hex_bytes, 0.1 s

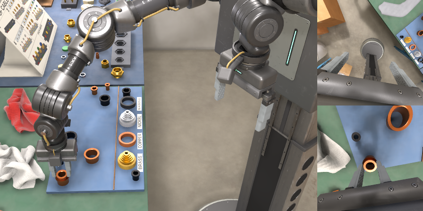R -278 963 813, 0 100 0, 100 0 6, 33. L 180 555 647, 0 100 0, -60 0 80, 110. Camera 1020, 1 65 76, 100 -2 0

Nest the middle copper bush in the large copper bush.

7FD80680E800800800CB1800800800800800800000
